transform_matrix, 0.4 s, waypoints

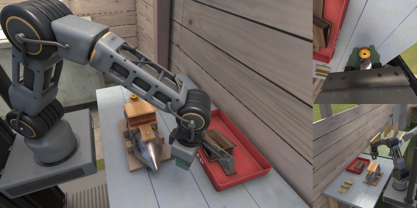R 451 -256 129, 0 0 -100, -75 -66 0, 27. Camera 290 -488 564, 24 73 -64, 95 -32 -1
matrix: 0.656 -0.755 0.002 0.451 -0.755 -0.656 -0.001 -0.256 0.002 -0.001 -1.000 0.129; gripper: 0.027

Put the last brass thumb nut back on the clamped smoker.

matrix: 0.794 -0.608 0.006 0.407 -0.608 -0.794 -0.004 -0.192 0.007 -0.001 -1.000 0.195; gripper: 0.000
